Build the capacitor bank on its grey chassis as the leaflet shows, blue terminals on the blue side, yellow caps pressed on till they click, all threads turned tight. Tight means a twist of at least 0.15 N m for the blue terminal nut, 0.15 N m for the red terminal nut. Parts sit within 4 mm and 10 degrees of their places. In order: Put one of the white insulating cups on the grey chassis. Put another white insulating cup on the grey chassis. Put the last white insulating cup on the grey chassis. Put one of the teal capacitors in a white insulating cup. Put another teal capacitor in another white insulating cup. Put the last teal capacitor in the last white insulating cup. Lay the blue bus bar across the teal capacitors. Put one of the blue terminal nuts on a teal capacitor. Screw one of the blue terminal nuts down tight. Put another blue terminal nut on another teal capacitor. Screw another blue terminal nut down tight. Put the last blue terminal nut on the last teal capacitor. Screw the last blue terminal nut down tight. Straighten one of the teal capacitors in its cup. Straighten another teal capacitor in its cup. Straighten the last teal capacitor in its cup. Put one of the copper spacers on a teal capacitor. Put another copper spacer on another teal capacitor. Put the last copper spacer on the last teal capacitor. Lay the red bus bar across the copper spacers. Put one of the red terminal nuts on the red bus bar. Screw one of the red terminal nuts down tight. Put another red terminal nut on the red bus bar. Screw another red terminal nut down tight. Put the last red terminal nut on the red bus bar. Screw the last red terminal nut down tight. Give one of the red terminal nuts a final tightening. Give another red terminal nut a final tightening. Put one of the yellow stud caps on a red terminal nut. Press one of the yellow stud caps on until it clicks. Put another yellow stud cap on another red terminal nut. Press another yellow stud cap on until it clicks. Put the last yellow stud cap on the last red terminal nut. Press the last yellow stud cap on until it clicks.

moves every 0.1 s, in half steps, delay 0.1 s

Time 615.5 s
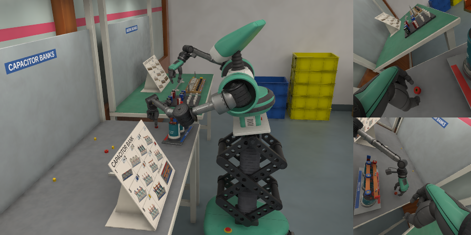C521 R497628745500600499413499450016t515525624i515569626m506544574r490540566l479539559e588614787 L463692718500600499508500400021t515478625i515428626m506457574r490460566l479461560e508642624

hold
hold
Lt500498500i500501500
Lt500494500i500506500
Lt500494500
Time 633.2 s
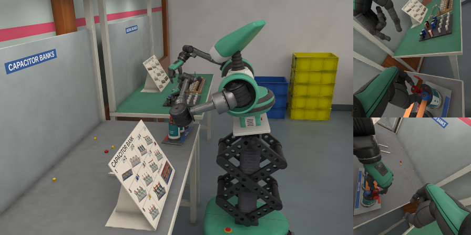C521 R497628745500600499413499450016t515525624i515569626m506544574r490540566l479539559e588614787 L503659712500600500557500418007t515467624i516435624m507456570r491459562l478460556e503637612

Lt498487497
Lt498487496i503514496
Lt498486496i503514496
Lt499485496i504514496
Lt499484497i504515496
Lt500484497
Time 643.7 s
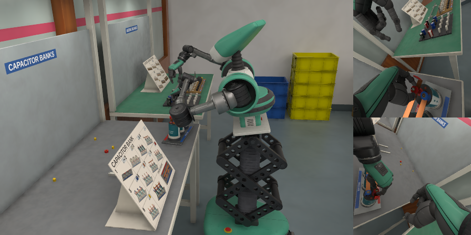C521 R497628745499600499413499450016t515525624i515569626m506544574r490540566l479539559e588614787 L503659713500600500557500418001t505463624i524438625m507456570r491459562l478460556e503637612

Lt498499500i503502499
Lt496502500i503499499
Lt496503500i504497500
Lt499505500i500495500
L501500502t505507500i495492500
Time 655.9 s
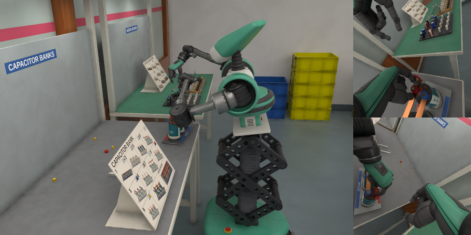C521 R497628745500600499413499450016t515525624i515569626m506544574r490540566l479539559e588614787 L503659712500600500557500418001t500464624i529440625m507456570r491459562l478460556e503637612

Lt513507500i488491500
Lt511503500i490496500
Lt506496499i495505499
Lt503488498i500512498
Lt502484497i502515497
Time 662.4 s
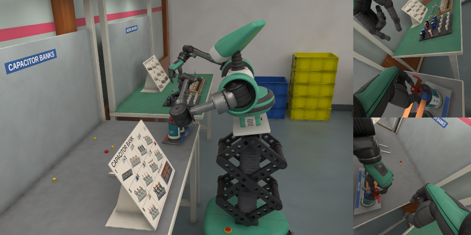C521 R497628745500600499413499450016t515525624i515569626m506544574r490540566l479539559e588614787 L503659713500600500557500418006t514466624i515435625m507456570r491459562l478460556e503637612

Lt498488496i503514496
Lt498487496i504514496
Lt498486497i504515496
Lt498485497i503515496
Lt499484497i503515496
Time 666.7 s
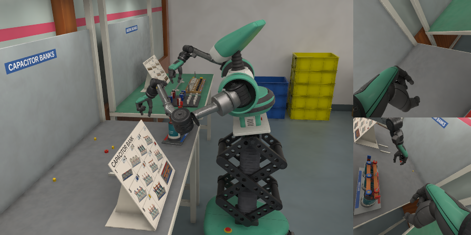C521 R497628745499600499413499450016t515525624i515569626m506544574r490540566l479539559e588614787 L447659672500600500588500452021t515478624i515428625m506457575r490460566l479461559e504634585

L413534438501476502500
L413536438500478503500
L415536439498478501500
L416538441500478500500
L416540441501478502500
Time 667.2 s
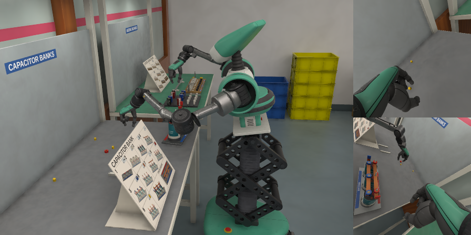C521 R497628745499600499413499450016t515525624i515569626m506544574r490540566l479539559e588614787 L426668655500600500595499470021t515478624i515428625m506457575r490460566l479461559e505634585

L415542439501480502500
L416542441500480503500
L419542444500482503500
L424542447500484503500
L439536458501488502500
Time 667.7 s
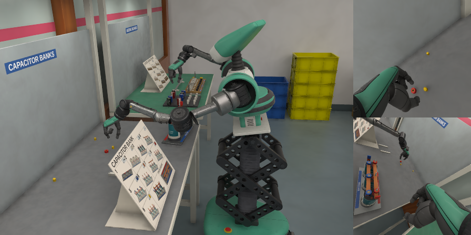C521 R497628745499600499413499450016t515525624i515569626m506544574r490540566l479539559e588614787 L407678641500600500599500485021t515478624i515428625m506457575r490460566l479461559e503634591

L456528472500490500500
L477514486
hold
L500498500500500503500
hold
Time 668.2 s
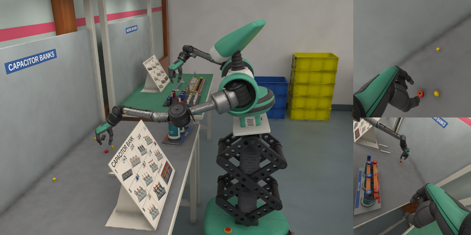C521 R497628745499600499413499450016t515525624i515569626m506544574r490540566l479539559e588614787 L399683636500600500600500491021t515478624i515428625m506457575r490460566l479461559e501632599

hold
L503514497
L506528495
L506538495
L503536497
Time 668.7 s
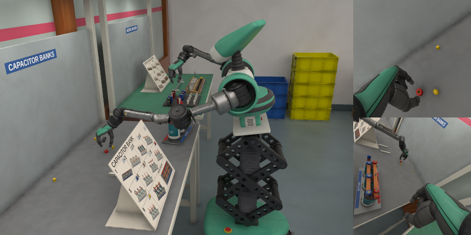C521 R497628745500600499413499450016t515525624i515569626m506544574r490540566l479539559e588614787 L400687635500600500600500490021t515478624i515428625m506457575r490460566l479461559e502633598

L502534499
L500528500
L500516500
L500506500
hold
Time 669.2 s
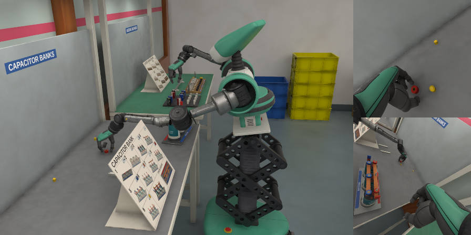C521 R497628745500600499413499450016t515525624i515569626m506544574r490540566l479539559e588614787 L400694635500600500600500490021t515478624i515428625m506457575r490460566l479461559e502636600

Lt501497500i500503500
Lt501494500i500505500
Lt500495500
Lt500496500i500505500
Lt500496500i500505500
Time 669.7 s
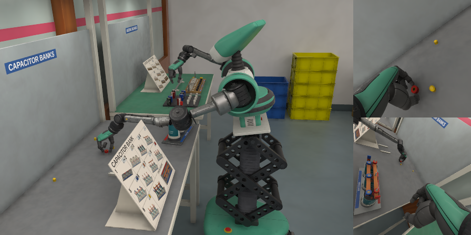C521 R497628745500600499413499450016t515525624i515569626m506544574r490540566l479539559e588614787 L400694635500600500600500490014t515473624i516432625m506457575r490460566l479461559e502636600

Lt500496500i500505500
Lt500496500i500505500
Lt500499499i500503499
Lt500495498i500507498m500500498r500500498l500500499
Lt501490497i501510497m500500497r500500497l500500497
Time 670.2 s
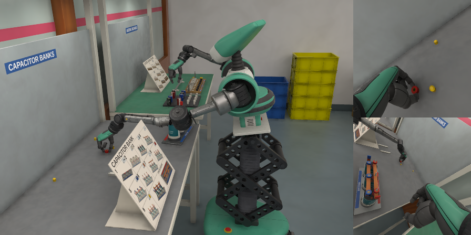C521 R497628745500600499413499450016t515525624i515569626m506544574r490540566l479539559e588614787 L400694635499600500600500490009t515471624i515437626m506457574r490460566l479461559e502636600

Lt501488497i502510497m500500497r500500497
Li502510497m500500497r500500497l501499497
Lm500500497r500500497
Lm500500497r500500497l501499498
Lm500500497r500500497l500500498
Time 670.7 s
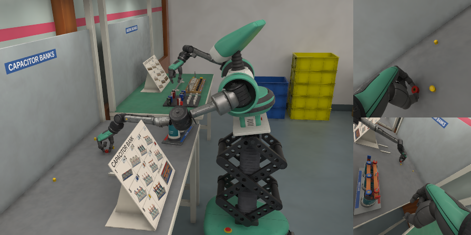C521 R497628745500600499413499450016t515525624i515569626m506544574r490540566l479539559e588614787 L400694635500600500600500490008t515470624i516438625m506456568r491460560l479460554e502636600

hold
Lm500500497r500499497l500500498
L500494500
L500474500m500500497l500499498
L504448502r499499499e494480478
L518430508500504500500e497482460
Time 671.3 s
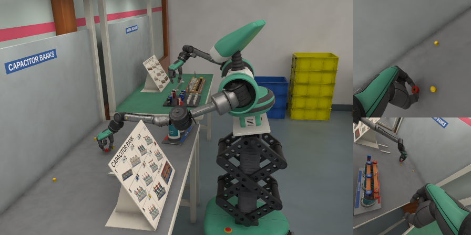C521 R497628745500600499413499450016t515525624i515569626m506544574r490540566l479539559e588614787 L400691635499600500600501490008t515470624i516438625m506456564r491459557l479459551e502635599

L537424518500506500500m500499499r499499499l500499500
L560430532500510497500
L575436543500510497500
L586446549499512498500
L590452551500512500500
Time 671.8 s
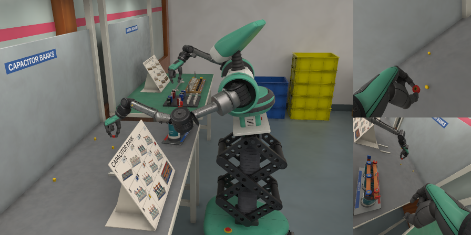C521 R497628745500600499413499450016t515525624i515569626m506544574r490540566l479539559e588614787 L412674642500600500599500484007t515468624i516439625m506455563r490458556l478458551e504633587

L593456551502512499500
L593460551500512497500e507498478
L592462553500514497500e504494486
L592462553499514498500e502496493
L594466553500514497500
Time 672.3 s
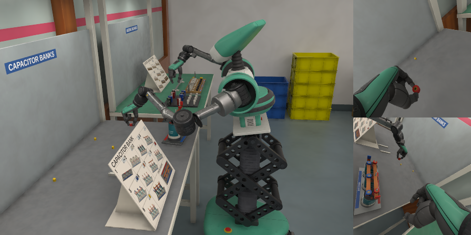C521 R497628745500600499413499450016t515525624i515569626m506544574r490540566l479539559e588614787 L438662657499600500596501472007t515468624i516439625m506455563r490458556l478458551e506634580

L596468554500514497500
L594466556502514499500
L594466556500514500500
L594468556499512498500
L596470554499512498500e487492530
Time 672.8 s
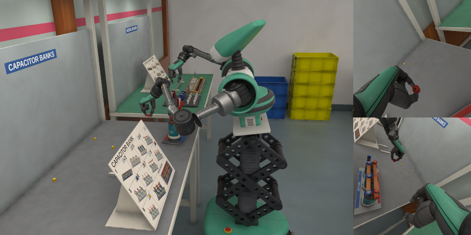C521 R497628745500600499413499450016t515525624i515569626m506544574r490540566l479539559e588614787 L459655669499600500593501462007t515468624i516439625m506455563r490458556l478458551e506634582

L596472554500512497500
L594472553500512497500
L593474554500512500500
L593478554500512500500
L586488549500510500500
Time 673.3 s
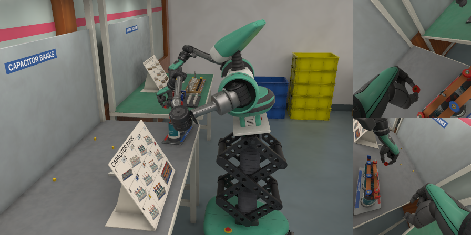C521 R497628745500600499413499450016t515525624i515569626m506544574r490540566l479539559e588614787 L485647685499600500588501452007t515468624i516439625m506455563r490458556l478458551e502633594

L571498541499508498500
L544512525
L522522513t501492498i501508498r500499499
L508518503t501495499i500505499r500499500
L503508500502502499500t501496499i500504499m500500501r500500501l500501501
